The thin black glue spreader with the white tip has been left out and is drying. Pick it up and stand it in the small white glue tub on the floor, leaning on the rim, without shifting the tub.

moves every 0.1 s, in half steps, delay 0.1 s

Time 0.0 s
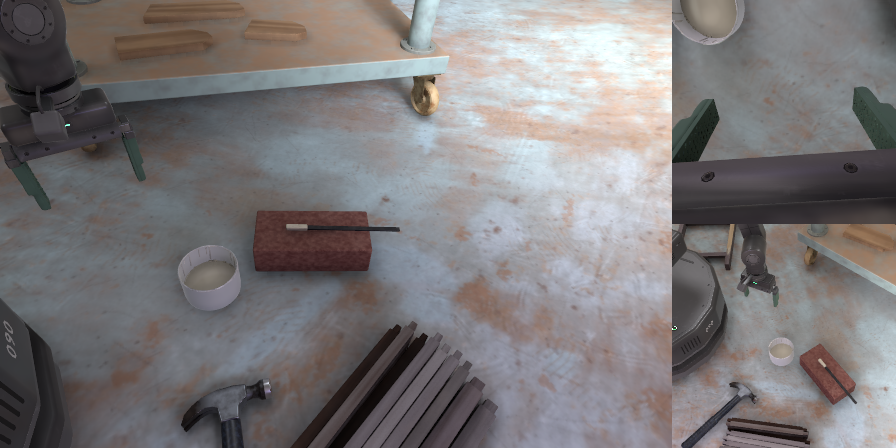C546 R423598356500600500416500445110e406448359

hold
R500504500
R500518500e502520501
R498534499e500536500
R498542499e500544500
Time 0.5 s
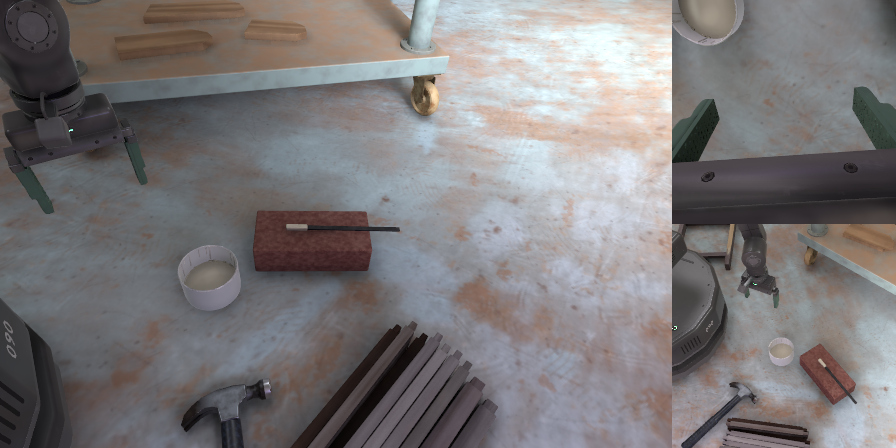C546 R423601356500600500416500445110e406450360

R500538500e500540500
R500528500e499530497
hold
hold
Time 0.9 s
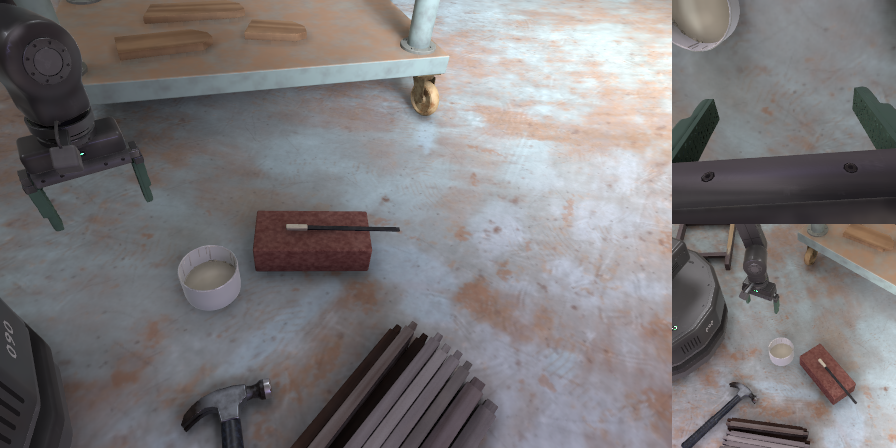C546 R423609356500600500416500445110e406458360

hold
hold
hold
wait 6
R510502506501496498460
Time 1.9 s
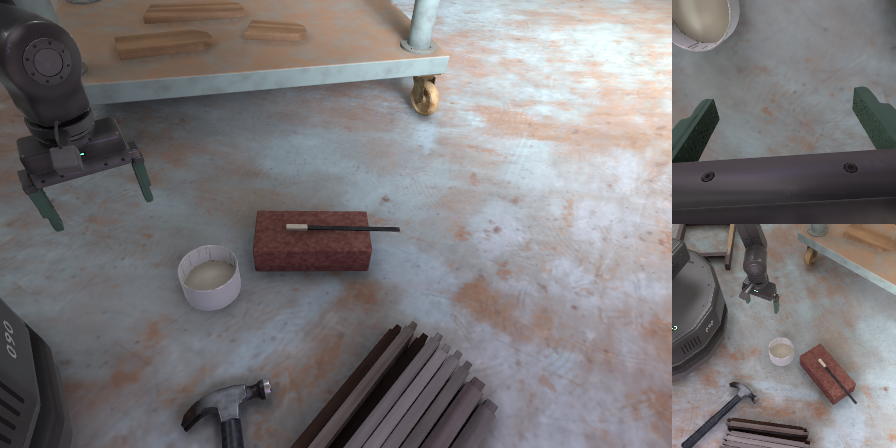C546 R423608356500600500416500445110e406459359

R523506512502492497460
R543510522503486495460
R563514535504480490500
R582518542503474488460
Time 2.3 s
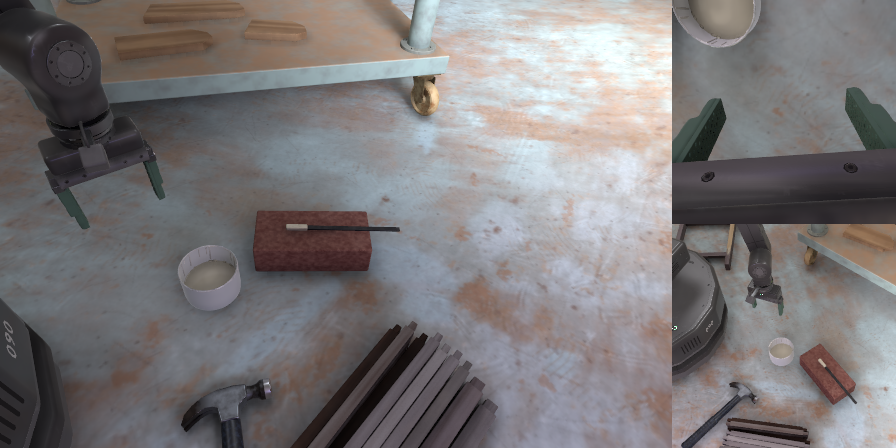C546 R430610360503600502421503439087e408460359

R592518545504470486468
R598516542505470484500
R601514542503470483500
R603512538502472482500
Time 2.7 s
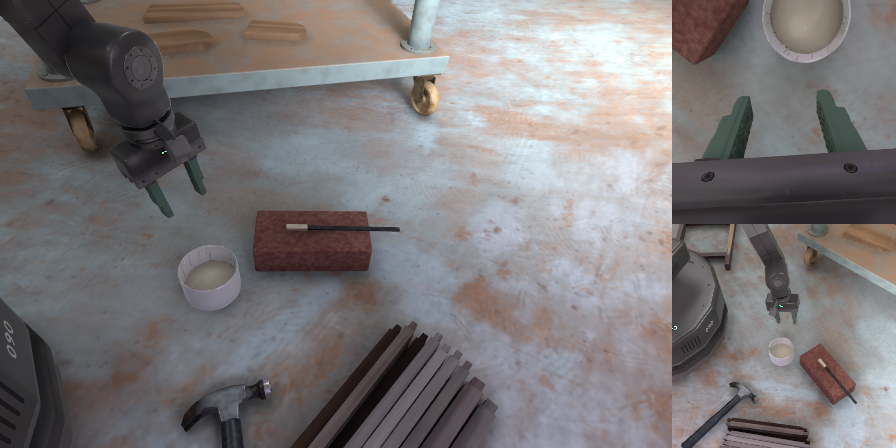C546 R450614369512599506437512423044e415467358

R605510535500472481500
R608510532499472478500
R607510529499470478500
R609508525497472479500
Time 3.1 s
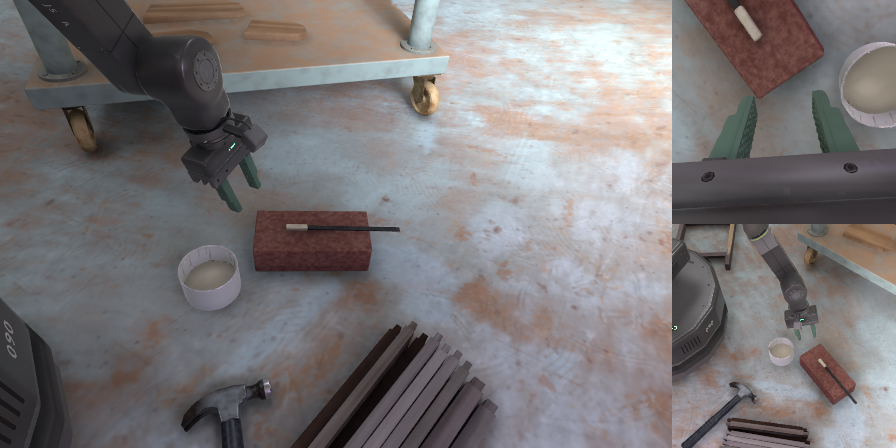C546 R473617376524597509457519412044e423476355

R611506522495474478500
R610506517495474478500
R610506512493474477500
R611508510491474476500
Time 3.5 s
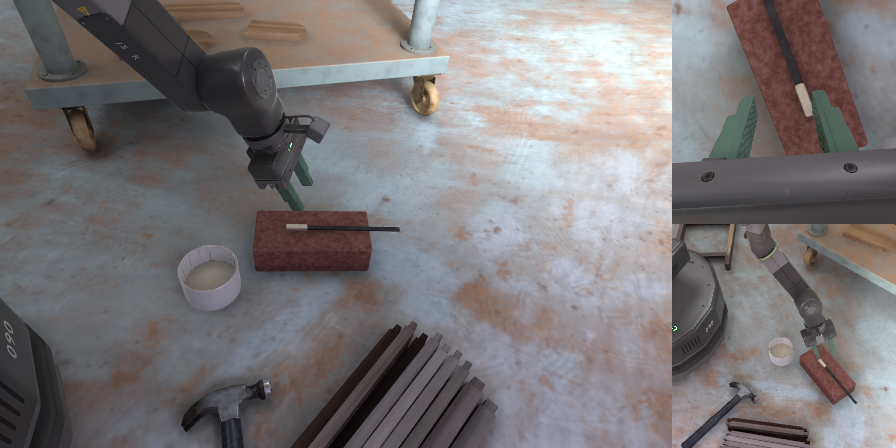C546 R497619381536592511479520404044e430486351

R610512505491476476500
R606520500490478478500
R599528496489482479500
R574536494492486483500
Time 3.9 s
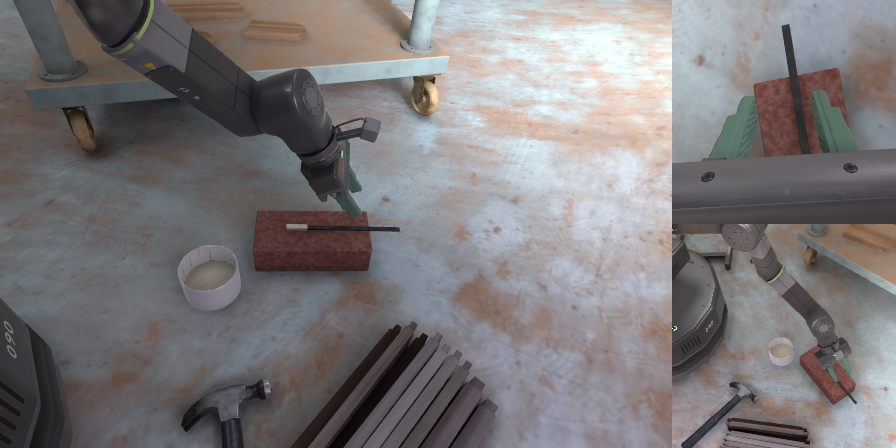C546 R520623382549586512499514401044e436501347

R547538496496492488500
R524532499499496494500
R510522499499498497500
R503512499
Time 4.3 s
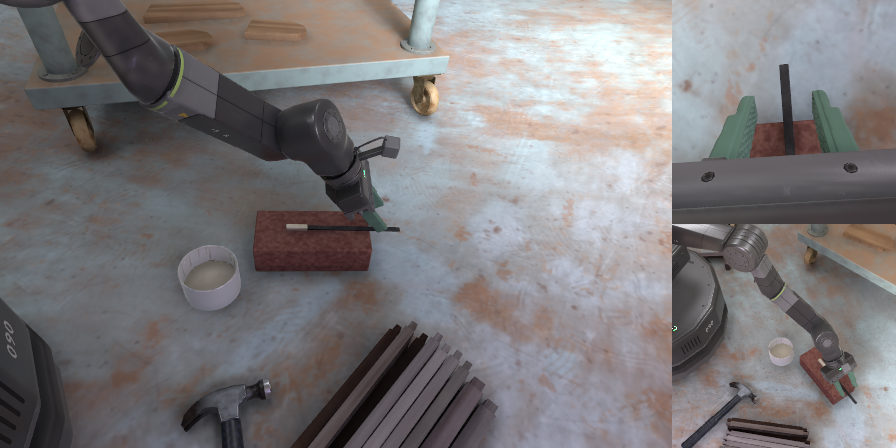C546 R529631381554583512506511401044e438519344

hold
hold
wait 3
R500496500
hold
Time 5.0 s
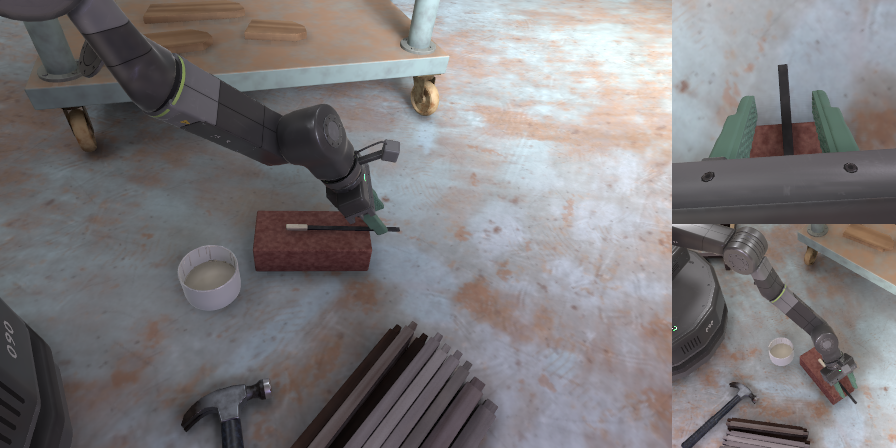C546 R529631381554583512506511401044e438520344

R498496499
hold
hold
R500506500
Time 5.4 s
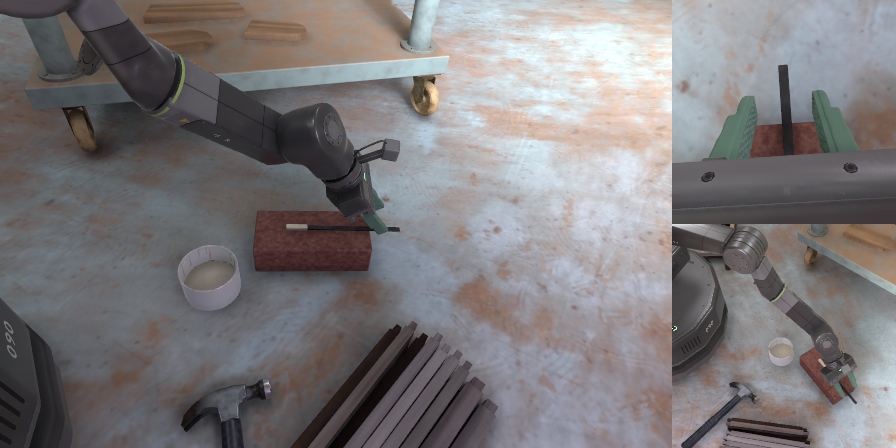C546 R529631381554583512506511401044e438519344

R501512503
R504522505
R508530505
R508532503
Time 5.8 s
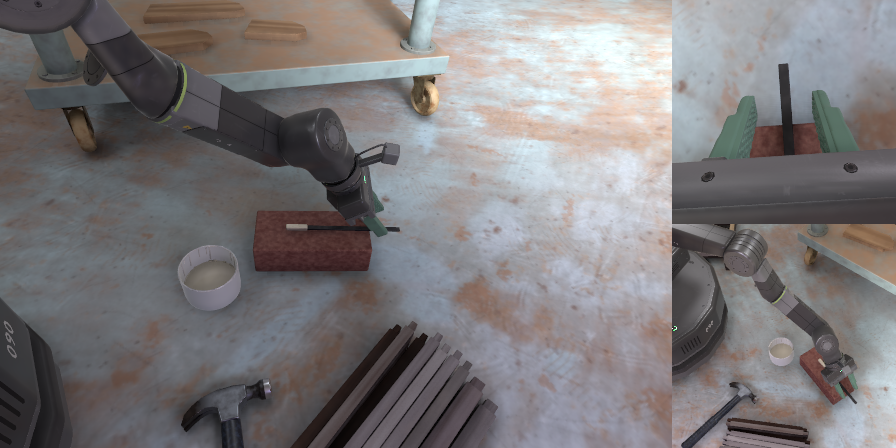C546 R530634381554583512506511401044e437524344

R506524501
R504516500
R502510501
R502502501
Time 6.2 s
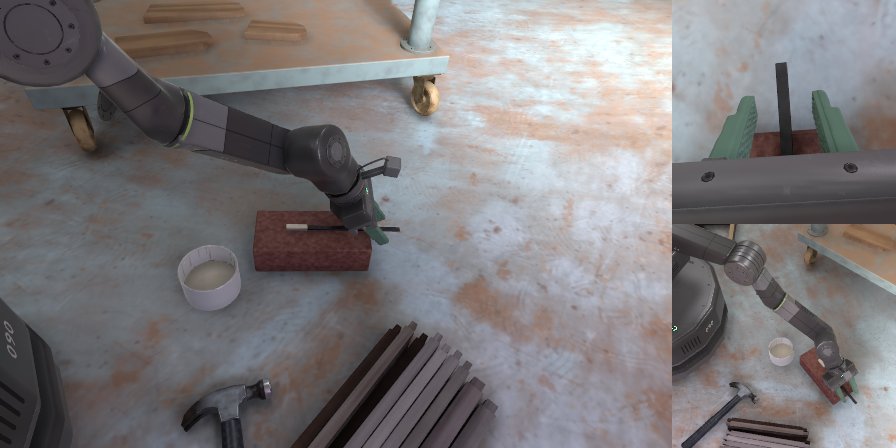C546 R531640382554583512506511401044e435535342

hold
hold
hold
R498498499500500500462
hold
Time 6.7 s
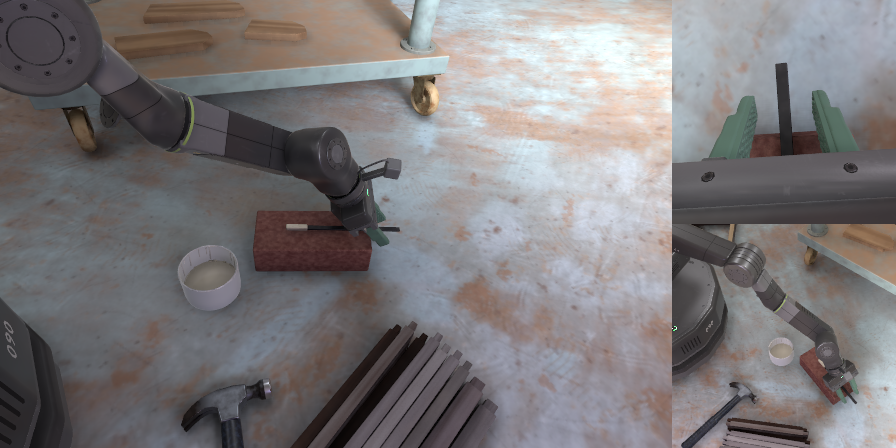C546 R532640382554583512506511401044e435535342

R500498500
hold
hold
hold
R500492500
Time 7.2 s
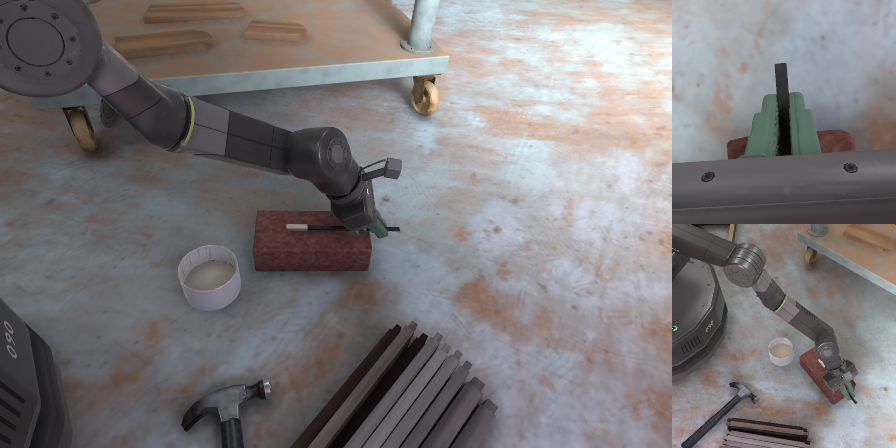C546 R532640382554583512506511401008e435536342

R502482501
R500462500499504502500
R493440496497508505500
R479432485493514507500
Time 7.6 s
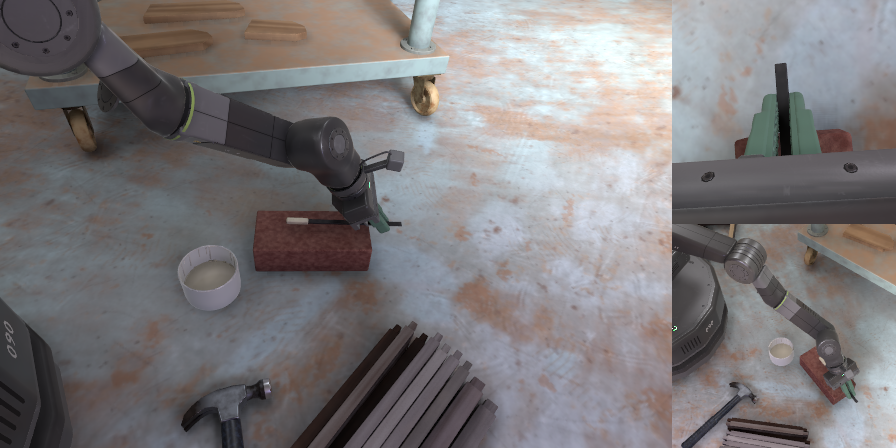C546 R531633382553584510503510401008e437526344

R460436470489522510500
R445450456485530512500
R439462450484532511500
R437474446483532508500
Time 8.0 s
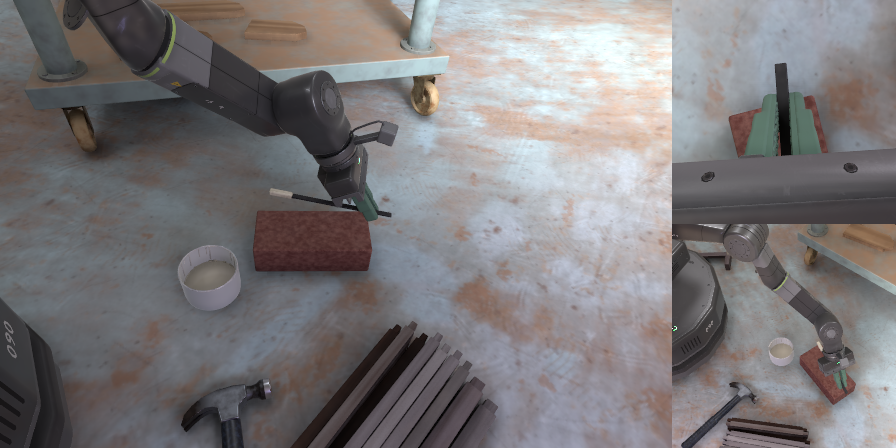C546 R521622373547588492483500401008e436506347

R439476443483532504500
R438478440483532501500
R438478440481532500500
R441476440480530497500
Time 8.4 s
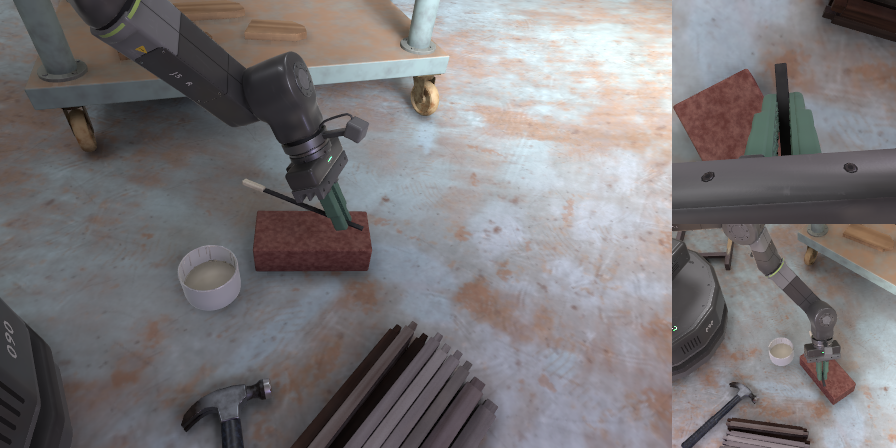C546 R508617361541586470460487409008e434496349

R443474441481530493500
R444472442480528490500
R446470443480526487500
R450468443480526483500
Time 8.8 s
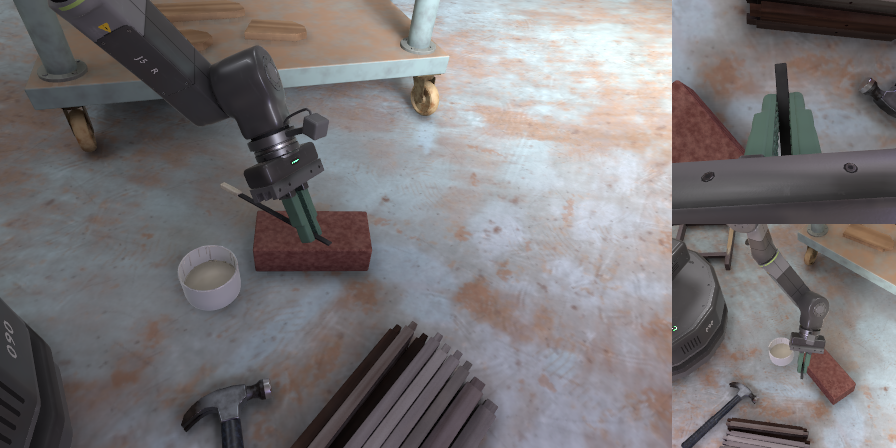C546 R496611348539578450441479422008e431489351

R452466444479524480500
R455464448480522478500
R457460452482518477500
R460458454481516474500
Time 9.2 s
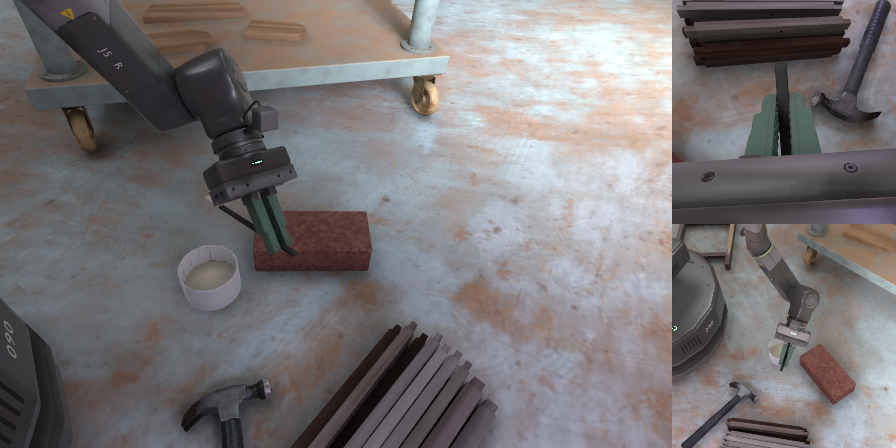C546 R486603337541563434426480435008e428485353

R463458458483514471500
R467460463484512469500
R469460467486508470500
R472466473488506474500
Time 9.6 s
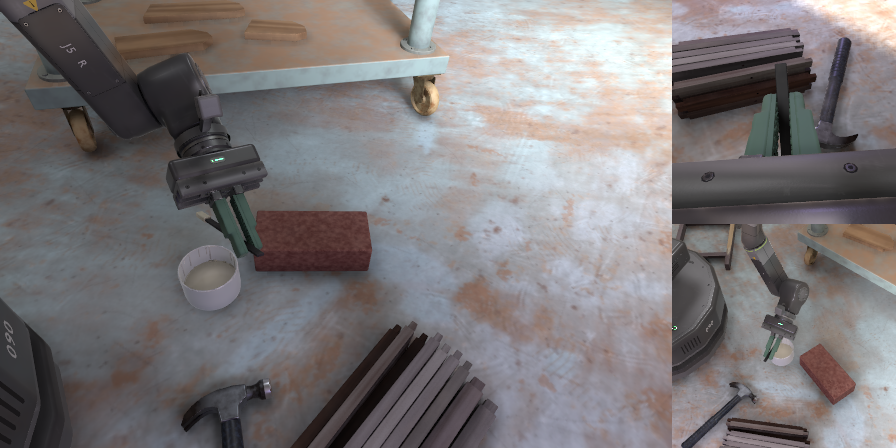C546 R478595328547544424418491444008e425484355

R478472479491504476500
R485482486493502481500
R491492492496500488500
R495500497497500493500
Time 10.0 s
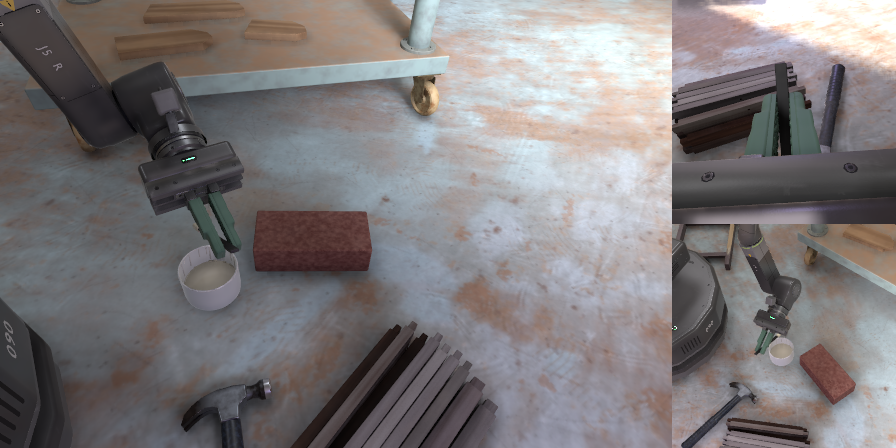C546 R475591325551534421416499445008e424484356

hold
hold
hold
R498506499
R498516499
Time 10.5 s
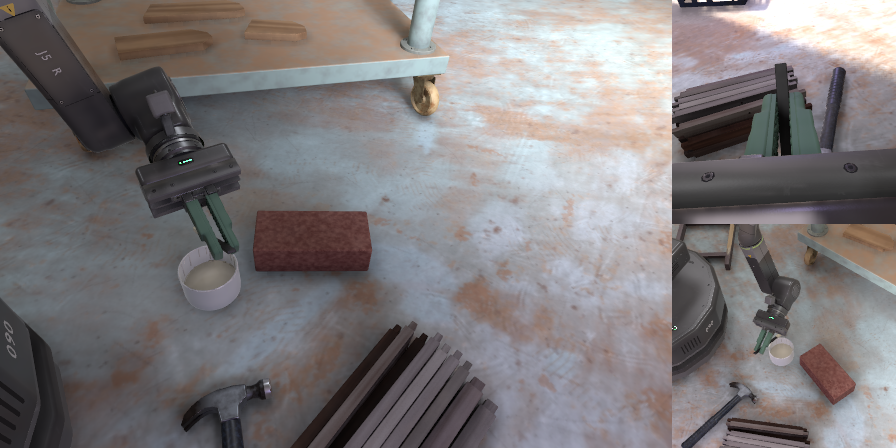C546 R475591325552532421416500445008e424485357

R499534502
R497550505502500501500
R496562507
R495568508
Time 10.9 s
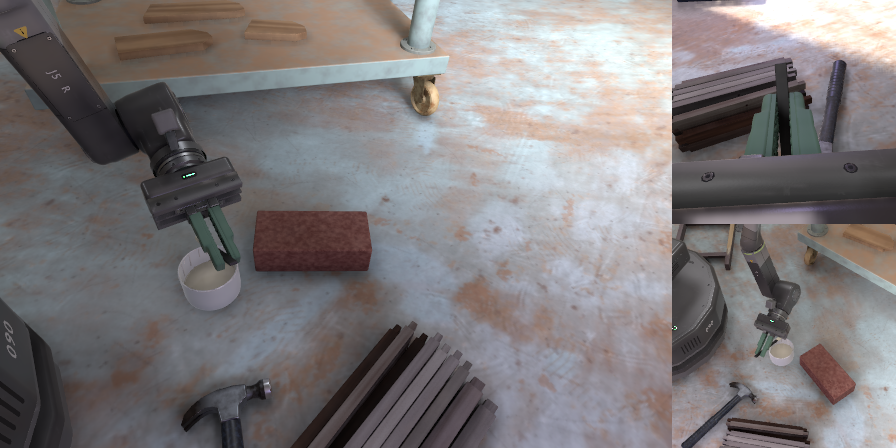C546 R474600326551533421416500446008e424495359

R494570510
R493566512
R490558513
R490552513
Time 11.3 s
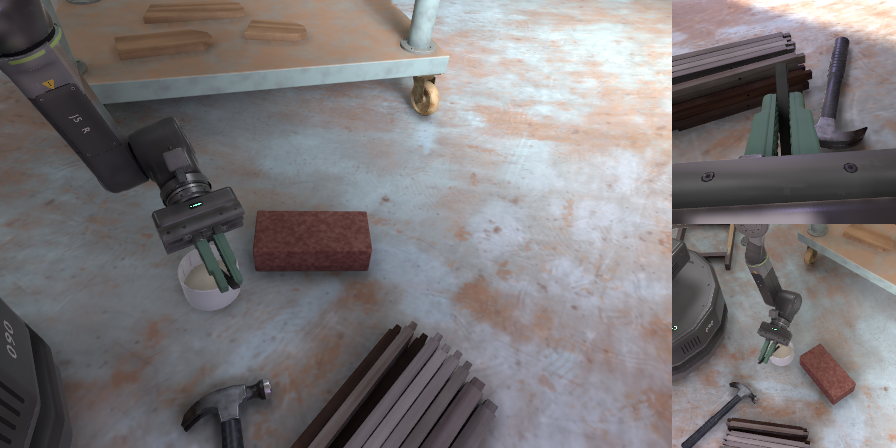C546 R473613328551533421416500446008e423507360

R493544512
R495536508
R496528507
R494522506
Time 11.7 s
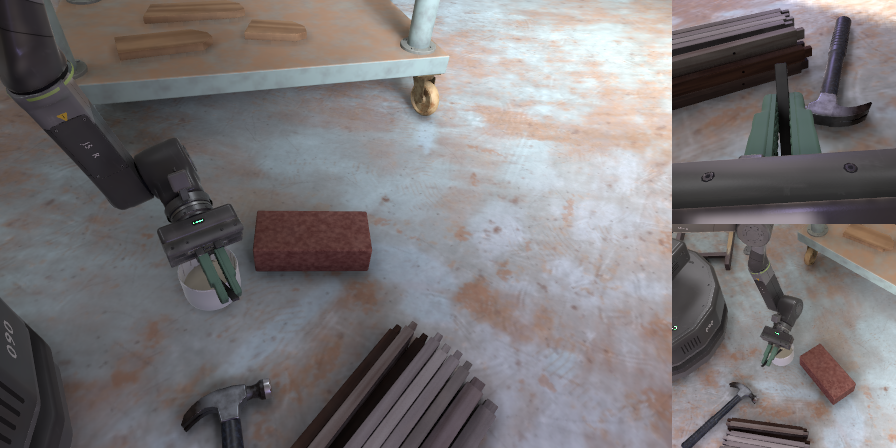C546 R471624330551533421416500446008e421519362

R497512505
R498508503
hold
hold
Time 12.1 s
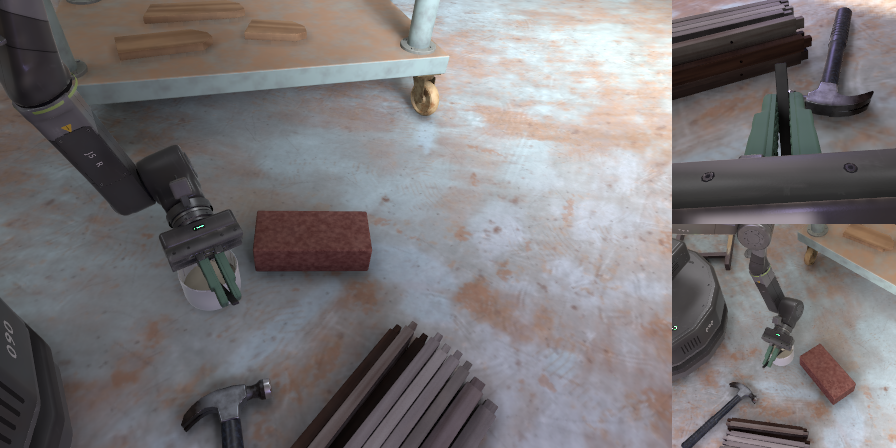C546 R471627331551533421416500446008e420521362

hold
R500500500500500500540
R500500500500500500540
R500502500500500500540
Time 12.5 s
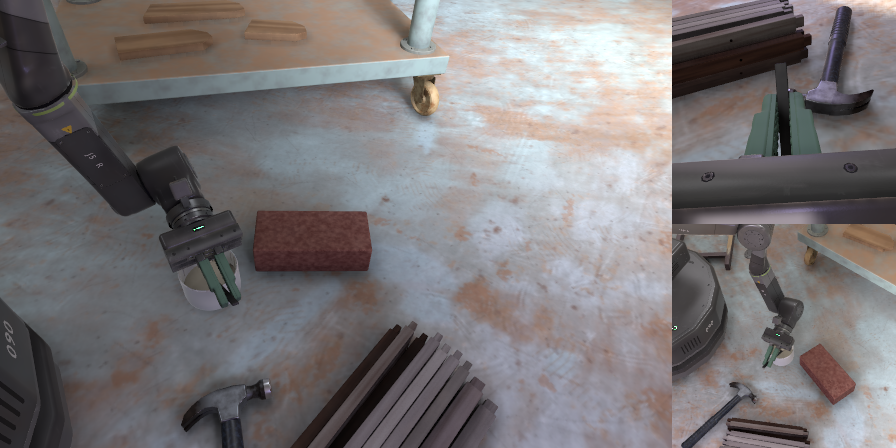C546 R471627331551533421416500445009e420521362

R500500500500500500540
R499494502500500500540
R497486505500500500540
R493474512500500500540
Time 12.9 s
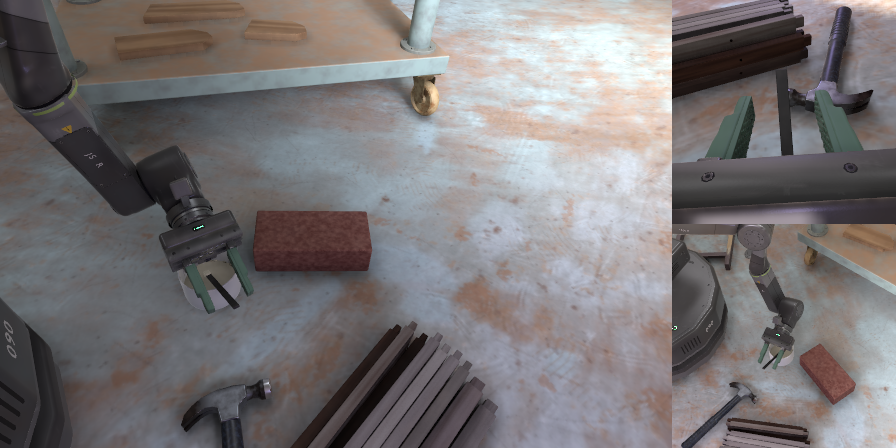C546 R470627332551533421416500445049e420521362

R488462516500500500540
R485448521501500498530
R484436525
R481428531
